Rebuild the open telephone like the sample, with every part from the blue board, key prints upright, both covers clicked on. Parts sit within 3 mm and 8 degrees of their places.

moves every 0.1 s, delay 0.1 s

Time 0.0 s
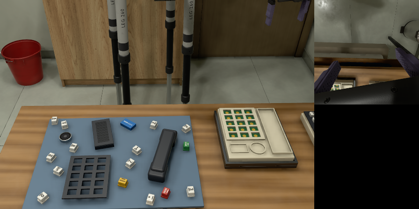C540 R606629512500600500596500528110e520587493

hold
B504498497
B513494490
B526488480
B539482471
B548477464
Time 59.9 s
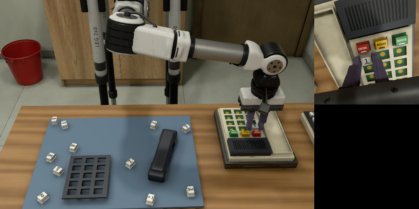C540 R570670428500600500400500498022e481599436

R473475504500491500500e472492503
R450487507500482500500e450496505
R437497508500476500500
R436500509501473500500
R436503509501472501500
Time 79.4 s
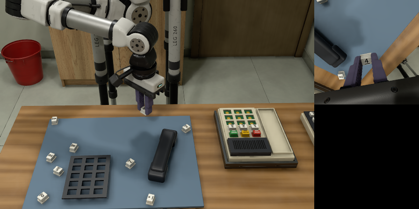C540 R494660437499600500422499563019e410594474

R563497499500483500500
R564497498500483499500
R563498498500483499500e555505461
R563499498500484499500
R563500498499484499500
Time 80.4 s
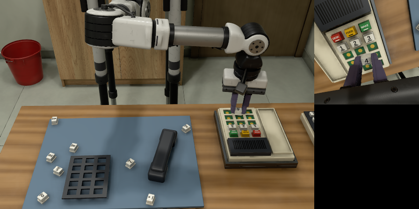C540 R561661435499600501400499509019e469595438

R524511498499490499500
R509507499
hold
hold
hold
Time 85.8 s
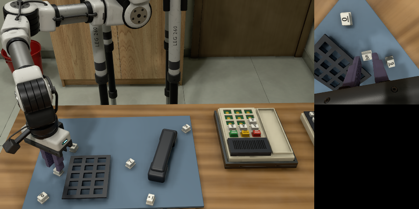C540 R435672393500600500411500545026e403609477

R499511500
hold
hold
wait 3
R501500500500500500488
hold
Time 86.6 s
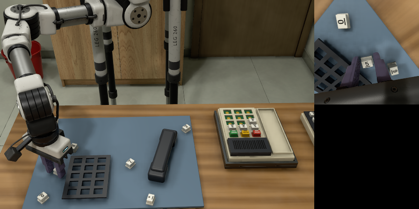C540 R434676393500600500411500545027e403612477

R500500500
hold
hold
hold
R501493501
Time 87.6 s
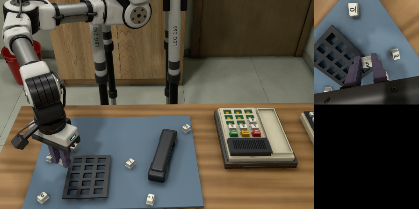C540 R443667395500600500410500543019e404606476

R564491520501493500500
R563492520500493500500
R563493520500493499500
R564494520500493499500
R564495519501493499500
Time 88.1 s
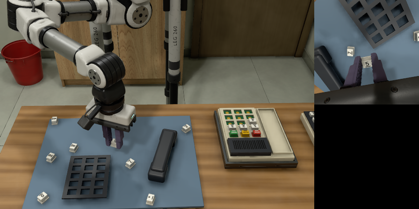C540 R476662406499600500405499532019e411601468

R564495519500492500500e530497471
R563496520500492500500
R563496521500492500500
R563497520500493499500
R564498519500493499500
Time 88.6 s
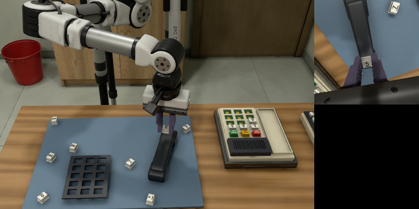C540 R509660416499600500402499519019e428598453

R564499519500493499500
R564500520500493500500
R563502521500493500500
R563504520500493500500
R555508517500494499500e551509486
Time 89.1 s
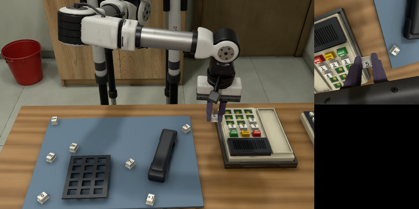C540 R543660426499600500400499506019e455596441

R542512514500495499500
R526512508500496499500
R511506503
hold
hold
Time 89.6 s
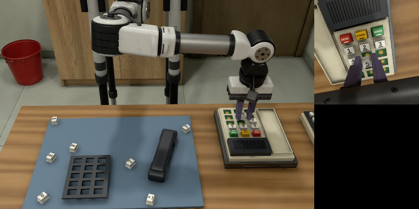C540 R562664432499600500400499498019e472600436

R500500500
R500503500
R500509500
R500512500
R500511500
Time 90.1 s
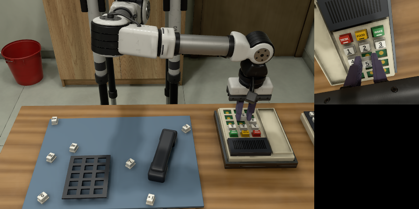C540 R562666432500600500400500498019e472600436

R500508500
R500506500
R500505500
hold
hold
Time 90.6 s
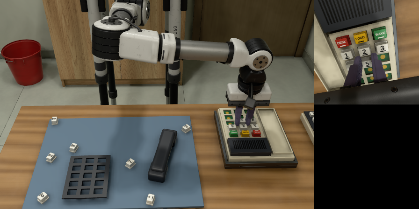C540 R562670432500600500400500498019e472602435

R500501500500500500510
R500501500500500500503
hold
hold
hold
hold
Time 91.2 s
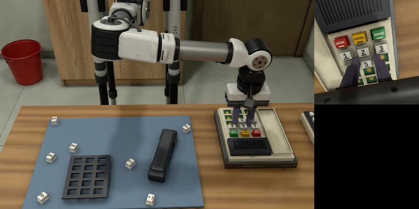C540 R561670432500600500400500498029e472602435

hold
hold
R500500500
hold
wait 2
R500485500
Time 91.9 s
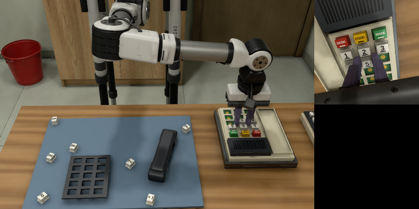C540 R562670433500600500400500498022e472602435

R495472500500498500500
R474472502500493500500
R451482504500487500500
R438489504500483500500
R435494504501481501500
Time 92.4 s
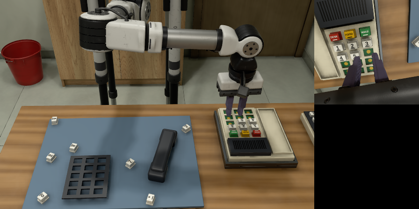C540 R552660433500600500401500488022e462597438

R435497505501480501500
R434499505500479500500e438512528
R434499505500478500500
R434500505501478501500
R435501505501477501500
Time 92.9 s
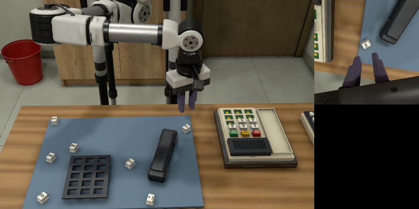C540 R517658436500600499412500453022e429601452

R435502505500477500500
R434502504500477500500
R434502505500477501500
R435503505500477501500
R435504504500477500500
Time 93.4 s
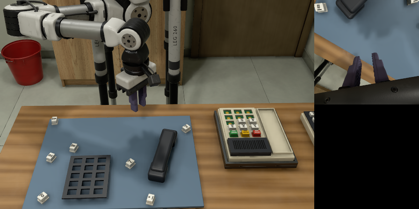C540 R483659438500600500438500421022e403609478

R435505504501477500500e476505560
R435506505501478501500e482501558
R435506505500478501500
R436507505500478501500
R436510505500479501500e495509544
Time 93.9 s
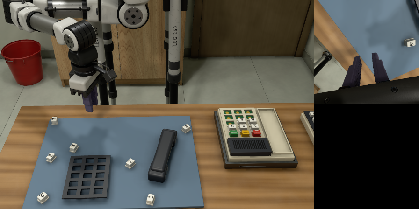C540 R449661441500600500475500403022e391615508

R439512504500481500500e498498540
R451515503500482500500e499499531
R465516503500484501500e500504519
R483511501500490501500
R494504500
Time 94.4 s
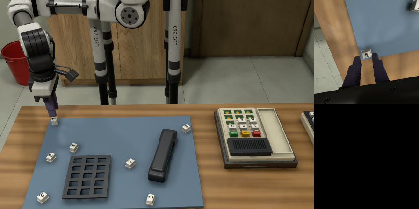C540 R422668443500600501509501400022e389618526

R500500500500499500500
hold
hold
R503506500500500500510
R506513500
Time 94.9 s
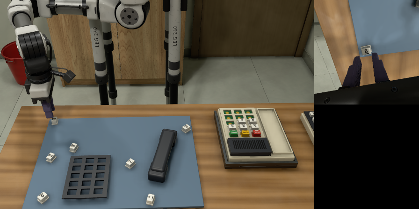C540 R420669443500600500512500401022e389619527

R505517500
R502517500
R500511500
hold
hold
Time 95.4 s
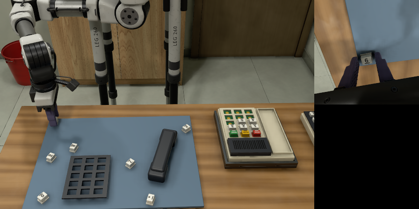C540 R422676443500600501512501401032e389622527

hold
hold
hold
R500500500500500500483
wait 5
R500493500
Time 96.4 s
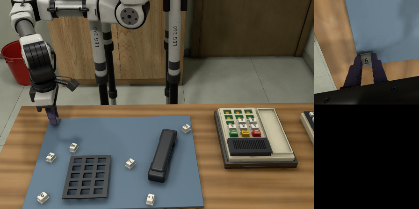C540 R422676443500600501512501401019e389622527

R501479500500500500496
R515471499500504500500
R539474497500511500500
R558481496500517500500
R565487495500520500500
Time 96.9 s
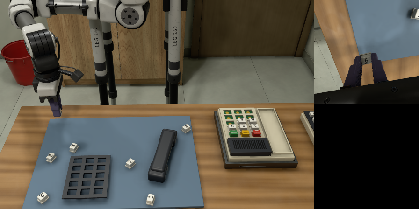C540 R429667443500600500505500400019e389616523

R566491496500522500500
R567492495500523500500
R567493495500524499500
R567495495500524499500
R567496496500525499500e528484441
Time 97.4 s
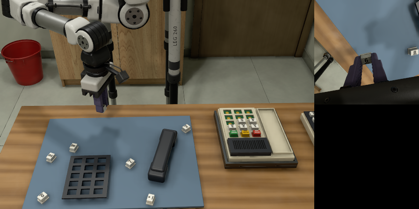C540 R463661440499600500466500406019e394606497

R568496496500525499500
R567496495500526500500
R567497495500526500500
R567498495499526499500
R567499496499525499500e554487455
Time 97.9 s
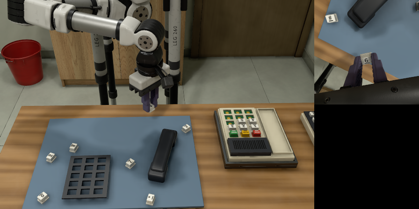C540 R498659438498600501428499431019e414595467

R567499496500525500500e556504454
R567501495500524500500e559506459
R566503495500523499500e561500468
R566504496499522499500e563496475
R559508496499521500500e557501480
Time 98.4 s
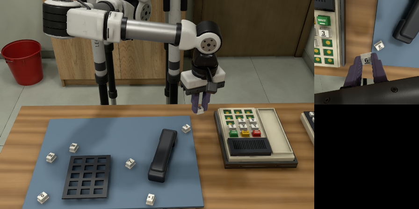C540 R534659435499600501405499469019e445593445

R545513496499520500500e545503487
R527512497500515499500e526504493
R511506498500508499500e510501498
hold
hold
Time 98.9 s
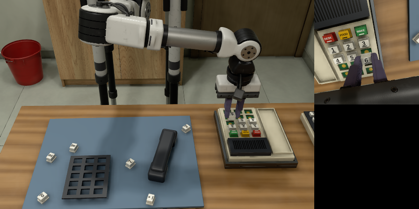C540 R554664434499600501400499497019e465594439

hold
hold
R500506500
R500511500
R500512501
R499510501
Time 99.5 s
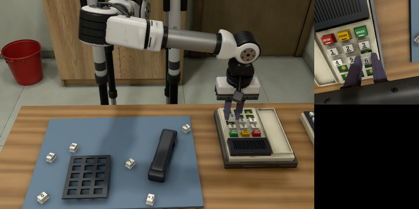C540 R554666434499600500400499498019e465595438

R500508500
R500506500
R500504500
hold
hold
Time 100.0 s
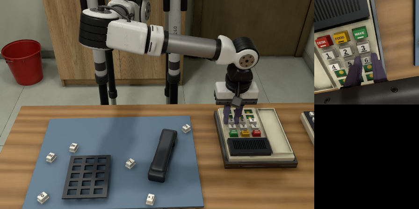C540 R554670434500600500400500498019e465596438

R500501500500499500510
R500501500500499500503
hold
hold
hold
